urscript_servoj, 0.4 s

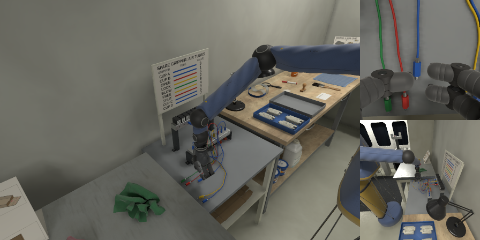R joints 84 6 -118 84 -62 -3 0, 719 84 59, -1 0 -100, -98 19 1, 15, tips 0 -19 159, 15 18 160, -15 18 160. Torso joints 942. Base. Camera 176 684 941, 63 -55 -54, -69 -72 -7
servoj([1.4701, 0.1021, -2.0589, 1.4736, -1.0842, -0.0530, 0.0044])
rq_move(231)
set_thumb([0.000, -0.019, 0.159])
set_index([0.015, 0.018, 0.160])
set_middle([-0.015, 0.018, 0.160])
set_torso([0.942])
set_base([0.000, 0.000, 0.0000])

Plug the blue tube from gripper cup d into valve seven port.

servoj([1.4467, 0.1019, -2.0679, 1.4611, -1.0624, -0.0798, -0.0082])
set_thumb([0.000, -0.020, 0.159])
set_index([0.015, 0.019, 0.160])
